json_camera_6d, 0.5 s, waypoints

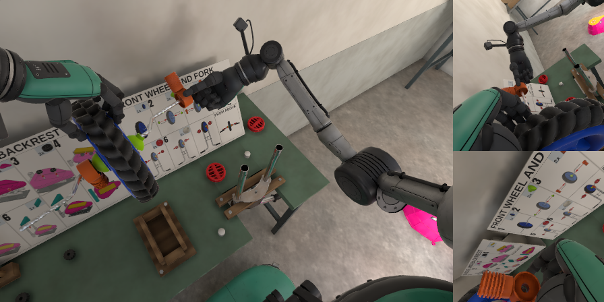R -97 -132 597, -85 42 -33, -29 15 95, 22, tips 14 21 124, 14 72 125, 7 45 63, -10 43 56, -22 42 51. L -215 -44 414, -9 48 87, -74 55 -38, 44, tips 15 -17 125, 21 -76 126, 4 -76 125, -12 -75 122, -28 -71 109. Base. Camera 804, 5 -54 -84
{"right": {"position": [-0.097, -0.132, 0.597], "rotation": [-0.446, -0.895, 0.009, -0.289, 0.154, 0.945], "gripper": 0.022, "thumb": [0.014, 0.021, 0.124], "index": [0.014, 0.072, 0.125], "middle": [0.007, 0.045, 0.063], "ring": [-0.010, 0.043, 0.056], "little": [-0.022, 0.042, 0.051]}, "left": {"position": [-0.215, -0.044, 0.414], "rotation": [0.667, 0.679, -0.307, -0.740, 0.553, -0.384], "gripper": 0.044, "thumb": [0.015, -0.017, 0.125], "index": [0.021, -0.076, 0.126], "middle": [0.004, -0.076, 0.125], "ring": [-0.012, -0.075, 0.122], "little": [-0.028, -0.071, 0.109]}, "base": [0.000, 0.000, 0.000]}

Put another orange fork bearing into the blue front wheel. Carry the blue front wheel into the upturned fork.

{"right": {"position": [-0.101, -0.128, 0.595], "rotation": [-0.439, -0.898, 0.019, -0.287, 0.160, 0.944], "gripper": 0.007, "thumb": [0.014, 0.039, 0.120], "index": [0.017, 0.054, 0.121], "middle": [0.007, 0.045, 0.063], "ring": [-0.011, 0.044, 0.055], "little": [-0.022, 0.042, 0.051]}, "left": {"position": [-0.215, -0.044, 0.412], "rotation": [0.667, 0.680, -0.305, -0.740, 0.553, -0.383], "gripper": 0.029, "thumb": [0.017, -0.064, 0.106], "index": [0.020, -0.048, 0.118], "middle": [0.005, -0.059, 0.119], "ring": [-0.012, -0.069, 0.121], "little": [-0.028, -0.071, 0.109]}, "base": [0.000, 0.000, 0.000]}
